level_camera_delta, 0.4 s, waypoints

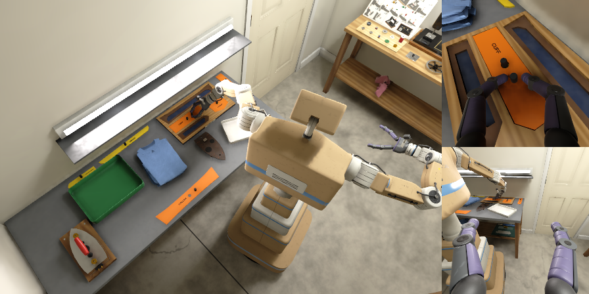R 783 1352 876, -78 17 60, 61 4 79, 126, tips 0 -74 146, 0 74 147. L -191 1651 1247, -73 65 -21, -26 1 97, 23, tips 0 19 146, 0 -21 146. Base. Camera 1684, 0 86 52, 100 0 0

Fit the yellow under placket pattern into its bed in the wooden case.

R500500500 L471470480500514499515t500509500i500494500 B500500500
